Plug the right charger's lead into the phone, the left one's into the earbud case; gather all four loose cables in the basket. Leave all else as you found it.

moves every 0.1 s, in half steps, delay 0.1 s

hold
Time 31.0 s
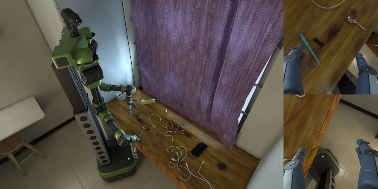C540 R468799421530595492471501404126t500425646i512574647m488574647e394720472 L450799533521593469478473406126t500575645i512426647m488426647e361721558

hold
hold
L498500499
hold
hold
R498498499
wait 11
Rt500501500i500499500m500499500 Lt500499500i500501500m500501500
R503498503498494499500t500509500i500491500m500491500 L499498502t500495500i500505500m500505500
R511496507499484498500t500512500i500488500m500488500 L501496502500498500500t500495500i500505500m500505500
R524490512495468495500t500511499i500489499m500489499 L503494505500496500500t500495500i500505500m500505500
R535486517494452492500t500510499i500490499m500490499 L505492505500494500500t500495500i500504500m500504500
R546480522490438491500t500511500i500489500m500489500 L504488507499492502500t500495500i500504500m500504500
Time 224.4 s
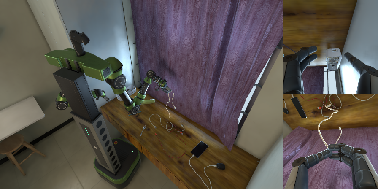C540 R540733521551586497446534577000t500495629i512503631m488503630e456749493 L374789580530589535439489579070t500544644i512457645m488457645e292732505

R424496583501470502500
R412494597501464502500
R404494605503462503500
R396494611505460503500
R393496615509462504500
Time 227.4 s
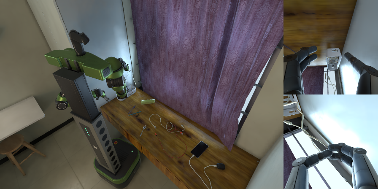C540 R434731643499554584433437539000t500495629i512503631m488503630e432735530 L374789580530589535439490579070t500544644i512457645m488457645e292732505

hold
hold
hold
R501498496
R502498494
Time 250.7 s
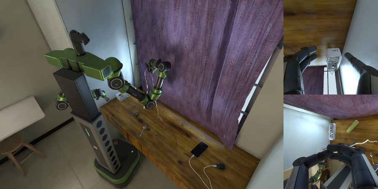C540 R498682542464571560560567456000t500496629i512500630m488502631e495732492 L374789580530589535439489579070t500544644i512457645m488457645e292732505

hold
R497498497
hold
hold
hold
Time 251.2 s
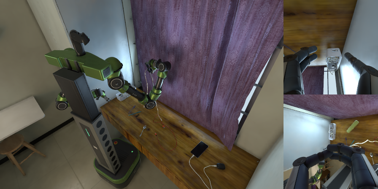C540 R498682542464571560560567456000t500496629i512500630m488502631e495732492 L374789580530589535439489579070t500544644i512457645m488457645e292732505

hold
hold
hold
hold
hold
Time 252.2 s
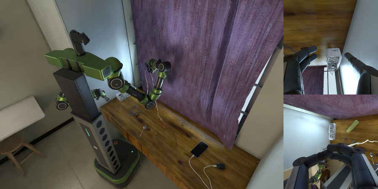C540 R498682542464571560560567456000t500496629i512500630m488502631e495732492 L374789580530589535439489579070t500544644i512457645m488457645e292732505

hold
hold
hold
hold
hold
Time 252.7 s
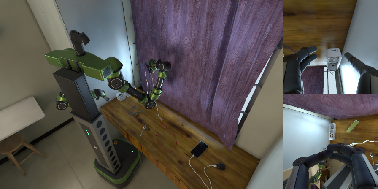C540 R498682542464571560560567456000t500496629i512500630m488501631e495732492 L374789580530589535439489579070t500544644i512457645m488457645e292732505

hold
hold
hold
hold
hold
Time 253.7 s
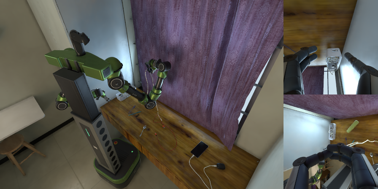C540 R498682542464571560560567456000t500496629i512500630m488501631e495732492 L374789580530589535439489579070t500544644i512457645m488457645e292732505

hold
hold
hold
hold
hold
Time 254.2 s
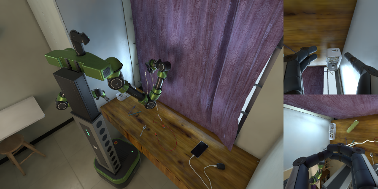C540 R498682542464571560560567456000t500496629i512500630m488501631e495732492 L374789580530589535439489579070t500544644i512457645m488457645e292732505

R496508501499502502500
R495520503497504503500
R492540506496506507500
R491558510493508511500
R488578515492512516500
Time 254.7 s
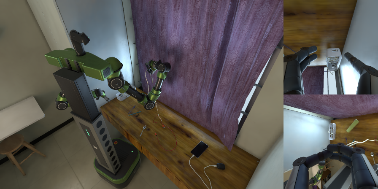C540 R498685543463571560558568455000t500496629i512500630m488501631e492734491 L374789580530589535439489579070t500544644i512457645m488457645e292732505

R482590520489512518500
R475586531490508516500
R468572543491502512500
R459550560494492509500
R452526572497484503500
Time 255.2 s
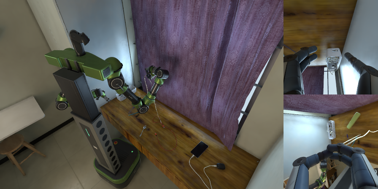C540 R494701548459571557547570447000t500496629i512500630m488502631e477743490 L374789580530589535439489579070t500544644i512457645m488457645e292732505

R451498574500480500500
R453474570505482497500
R459446560512486495500
R465426547516492494500
R472408534520496493500
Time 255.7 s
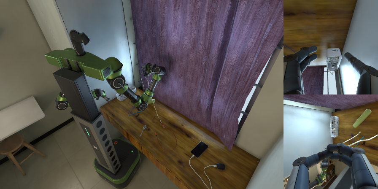C540 R485701563452570552553571453000t500496629i512500630m488502631e475742498 L374789580530589535439489579070t500544644i512457645m488457645e292732505

R476400527523500492500
R480404520521500491500
R483414516519502492500
R487436511514502495500
R490456508511500497500
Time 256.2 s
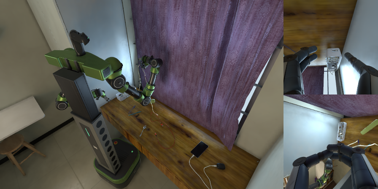C540 R481682569456566561558573464000t500496629i512500630m488502631e483735507 L374789580530589535439489579070t500544644i512457645m488457645e292732505

R495476503
hold
R498494499
hold
hold
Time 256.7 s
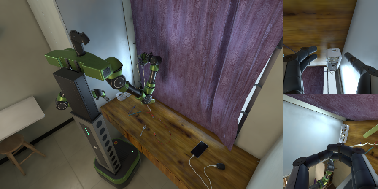C540 R480677570457563564559574467000t500496629i512500630m488502631e485733509 L374789580530589535439489579070t500544644i512457645m488457645e292732505

hold
hold
hold
hold
hold
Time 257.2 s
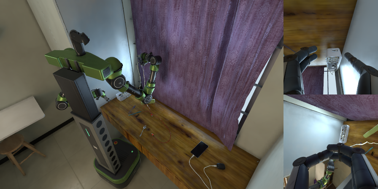C540 R480677571456563564559574467000t500496629i512500630m488502631e485733509 L374789580530589535439489579070t500544644i512457645m488457645e292732505

hold
hold
hold
hold
hold
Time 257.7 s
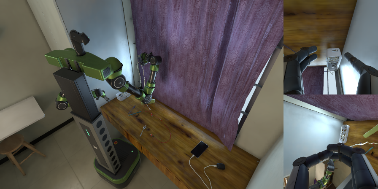C540 R480677571456563564559574467000t500496629i512500630m488502631e485733509 L374789580530589535439489579070t500544644i512457645m488457645e292732505

hold
hold
hold
hold
hold
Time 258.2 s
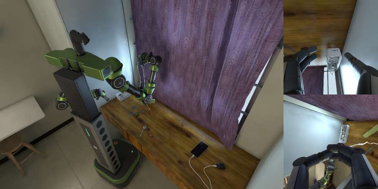C540 R480677571456563564559574467000t500496629i512500630m488502631e485733509 L374789580530589535439489579070t500544644i512457645m488457645e292732505

hold
hold
hold
hold
hold
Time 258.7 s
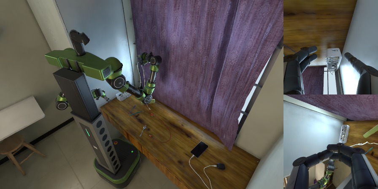C540 R480677571456563564559574467000t500496629i512500630m488502631e485733509 L374789580530589535439489579070t500544644i512457645m488457645e292732505

hold
hold
hold
hold
hold
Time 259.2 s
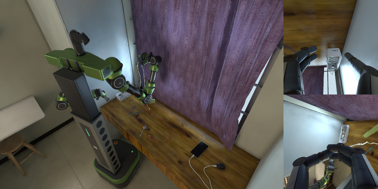C540 R480677571456563564559574467000t500496629i512500630m488502631e485733509 L374789580530589535439489579070t500544644i512457645m488457645e292732505

hold
hold
hold
hold
hold
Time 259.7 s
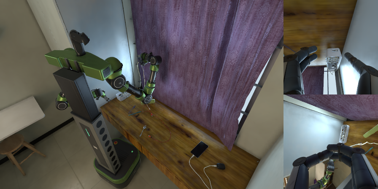C540 R480677571456563564559574467000t500496629i512500630m488502631e485733509 L374789580530589535439489579070t500544644i512457645m488457645e292732505

hold
hold
R501488496501504498500
R503472495503508495500
R510446492507514487500
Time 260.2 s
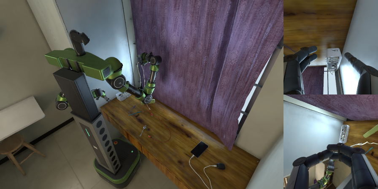C540 R480676571457563564559574467000t500496629i512500630m488502631e486733509 L374789580530589535439489579070t500544644i512457645m488457645e292732505

R515420490511520482500
R523394485515528481500
R527376484521534483500
R529366483528540489500
R527366482532542496500
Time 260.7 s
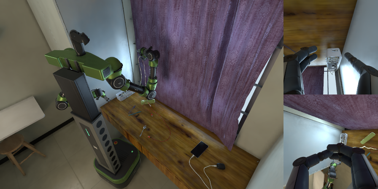C540 R484660569474561575561570463000t500496629i512500630m488501631e497722513 L374789580530589535439489579070t500544644i512457645m488457645e292732505

R525376482534542503500
R523392485533536509500
R516420488527526509500
R510446492519516507500
R505470495512510503500
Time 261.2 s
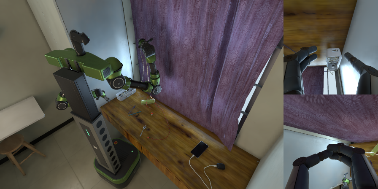C540 R490635567496544590550579464000t500496629i512500630m488501631e507710513 L374789580530589535439489579070t500544644i512457645m488457645e292732505

hold
hold
hold
hold
hold
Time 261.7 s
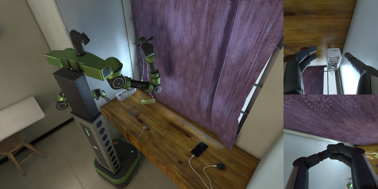C540 R492632566499539592547581466000t500496629i512500630m488501631e508709513 L374789580530589535439489579070t500544644i512457645m488457645e292732505

hold
hold
hold
hold
hold
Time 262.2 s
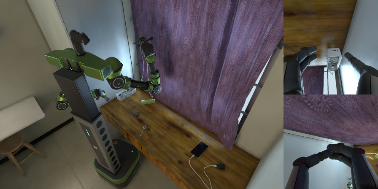C540 R492632566499539592547581466000t500496629i512500630m488501631e508709513 L374789580530589535439489579070t500544644i512457645m488457645e292732505

hold
hold
hold
hold
hold
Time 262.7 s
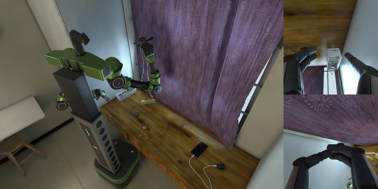C540 R492632566499539592547581466000t500496629i512500630m488501631e508710513 L374789580530589535439489579070t500544644i512457645m488457645e292732505

hold
hold
hold
hold
hold
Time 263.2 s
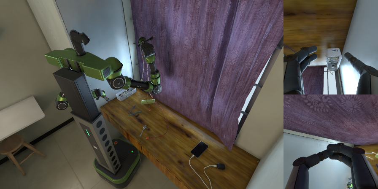C540 R492632566499539592547581466000t500496629i512500630m488501631e508709513 L374789580530589535439489579070t500544644i512457645m488457645e292732505

hold
hold
hold
hold
hold
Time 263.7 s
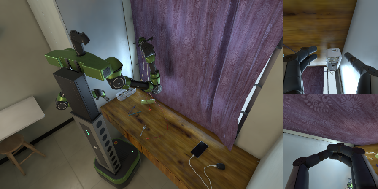C540 R492632566499539592547581466000t500496629i512500630m488501631e508709513 L374789580530589535439489579070t500544644i512457645m488457645e292732505

hold
hold
hold
hold
hold
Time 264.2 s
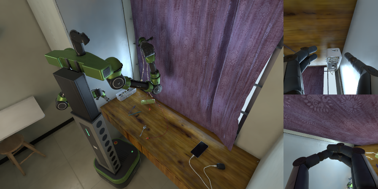C540 R492632566499539592547581466000t500496629i512500630m488501631e508709513 L374789580530589535439489579070t500544644i512457645m488457645e292732505

R514506469
R531512438
R546518413
R555520411
R573514445
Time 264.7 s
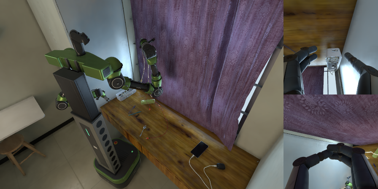C540 R496633559500539592547581466000t500496629i512500630m488501631e511711504 L374789580530589535439490579070t500544644i512457645m488457645e292732505

R577508483
R522502495
R462500488
R479498494
R525498507
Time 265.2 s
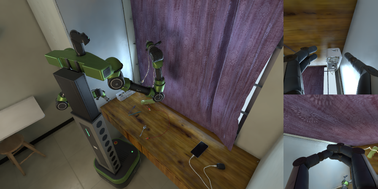C540 R504636552499539592547581466000t500496629i512500630m488501631e512714494 L374789580530589535439489579070t500544644i512457645m488457645e292732505

R510498501
R462500486
R446500484
R468498489
R490498497
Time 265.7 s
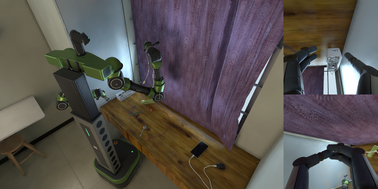C540 R501636551499539592547581466000t500496629i512500630m488501631e512714494 L374789580530589535439489579070t500544644i512457645m488457645e292732505

hold
hold
hold
hold
hold
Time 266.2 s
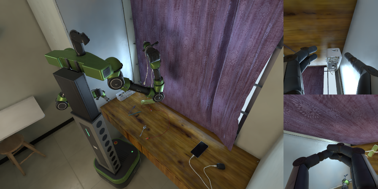C540 R500636551499539592547581466000t500496629i512500630m488501631e512714494 L374789580530589535439489579070t500544644i512457645m488457645e292732505

hold
hold
R496498499
hold
hold
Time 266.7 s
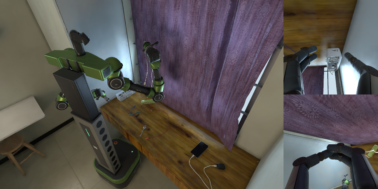C540 R500636551499539592547581466000t500496629i512500630m488501631e512714494 L374789580530589535439489579070t500544644i512457645m488457645e292732505

hold
hold
hold
R497498497
hold
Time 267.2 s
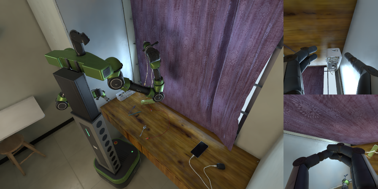C540 R500636551499539592547581466000t500496629i512500630m488501631e512714494 L374789580530589535439489579070t500544644i512457645m488457645e292732505

hold
hold
hold
R496498499
hold
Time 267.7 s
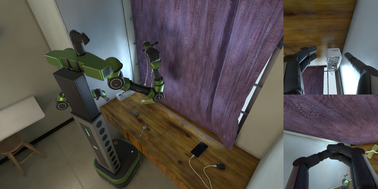C540 R500635551499539592547581466000t500496629i512500630m488501631e512714494 L374789580530589535439489579070t500544644i512457645m488457645e292732505

hold
hold
hold
R494498500498498499500
R490500506
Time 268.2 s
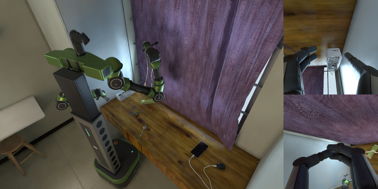C540 R500635551499539592547581466000t500496629i512500630m488501631e512714494 L374789580530589535439489579070t500544644i512457645m488457645e292732505

R486504515495496497500
R479508525493494494500
R472510536490490491500
R467512545489488489500
R458516557485484488500
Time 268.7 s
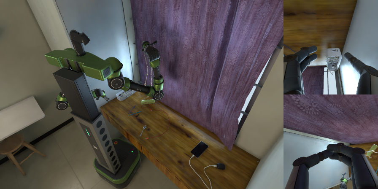C540 R498637554497543590551579465000t500496629i512500630m488501631e512712499 L374789580530589535439489579070t500544644i512457645m488457645e292732505

R452520566483484487500
R445524576480482489500
R438528585478482488500
R431532598478482488500
R422534606476482488500
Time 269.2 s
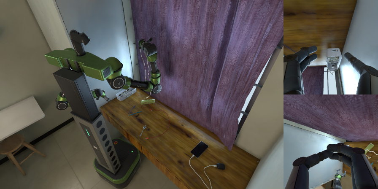C540 R488642569491554584561569462000t500496629i512500630m488501631e506709517 L374789580530589535439489579070t500544644i512457645m488457645e292732505

R416538614474482489500
R412542622474484489500
R409544625473486491500
R409544627475490491500
R409544627477496494500
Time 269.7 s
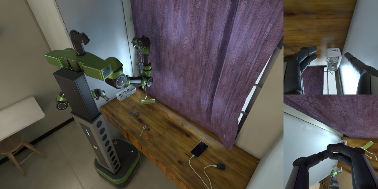C540 R472650593486569571571557459000t500496628i512500630m488501631e488707540 L374789580530589535439489579070t500544644i512457645m488457645e292732505

R409546627477502494500
R412544622479506494500
R416542614481508495500
R424538606485510496500
R431534598487512494500
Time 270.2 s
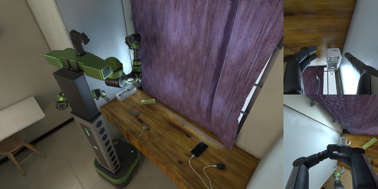C540 R454660619488581558573546450000t500496628i512500630m488501631e465705554 L374789580530589535439489579070t500544644i512457645m488457645e292732505

R440530586489512495500
R447526577491512496500
R454522564493510496500
R462518556495510497500
R470512544495508497500
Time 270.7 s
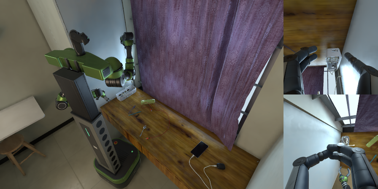C540 R441667637495586550571539440000t500496628i512500630m488502631e450702559 L374789580530589535439489579070t500544644i512457645m488457645e292732505

R476508535497506497500
R484506523499506498500
R490504514
R497502505
hold
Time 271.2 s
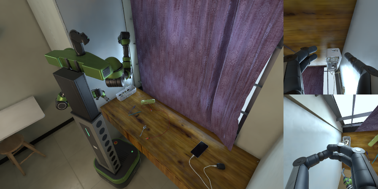C540 R436669645499588548568535436000t500496628i512500630m488502631e445699561 L374789580530589535439490579070t500544644i512457645m488457645e292732505

hold
hold
hold
hold
hold
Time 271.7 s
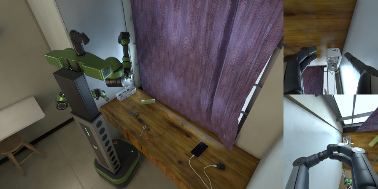C540 R436670645499588548568535436000t500496628i512500630m488502631e445699561 L374789580530589535439490579070t500544644i512457645m488457645e292732505

R505498495
hold
hold
hold
hold
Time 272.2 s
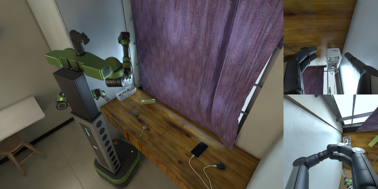C540 R436670645499588548568535436000t500496628i512500630m488502631e445700561 L374789580530589535439490579070t500544644i512457645m488457645e292732505

hold
hold
hold
hold
hold
